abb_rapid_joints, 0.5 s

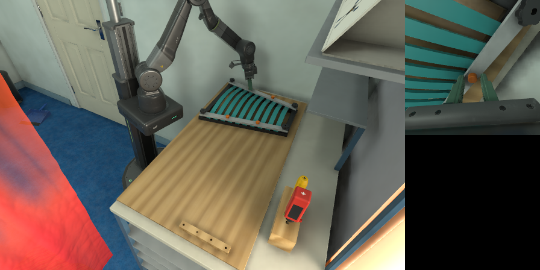R joints -68 42 87 -9 39 31, 350 479 62, 17 16 -97, -68 73 0, 29. Torso joints 484. Base. Camera 1010 -538 745, -53 52 -67, 69 72 1
MoveAbsJ [-67.6,41.8,87.3,-8.9,38.8,30.9], vmax, fine, tool0;
g_MoveTo 29.5;
Set_torso [484.0];
Set_base [0.0,0.0,0.0];

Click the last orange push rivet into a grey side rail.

MoveAbsJ [-67.5,38.4,86.8,-8.4,42.5,30.0], vmax, fine, tool0;
g_MoveTo 28.5;
Set_base [0.1,-0.1,0.0];
